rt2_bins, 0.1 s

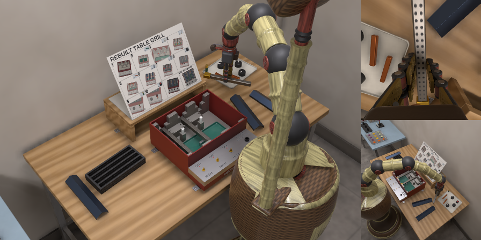R 601 -426 97, 1 -1 -100, -41 91 -1, 19. Base. Camera -389 1013 1503, 48 -53 -70, -74 -67 0

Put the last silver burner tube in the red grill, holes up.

0 112 125 134 128 128 155 237 128 128 128
